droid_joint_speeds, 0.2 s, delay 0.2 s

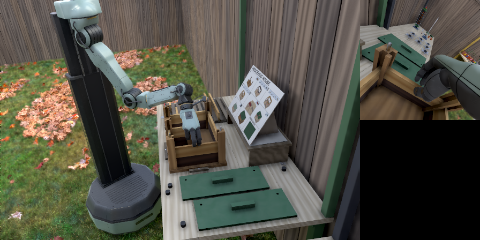R joints -26 27 84 -32 -86 53, 707 192 136, 7 0 -100, 85 -53 6, 15, tips 19 38 148, 32 72 150, 8 73 150, -14 52 67. Torso joints 660. Base. Camera 1602 -486 897, -72 48 -49, 60 80 -9

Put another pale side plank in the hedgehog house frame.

[-0.23, -0.22, 0.74, 0.12, -0.34, -0.49, 0.87, 0.000, 0.000, 0.000, 0.000, 0.000, 0.000, 0.000, 0.000, 0.000, -0.002, -0.002, 0.016, 0.000, 0.000, 0.000, 0.00]
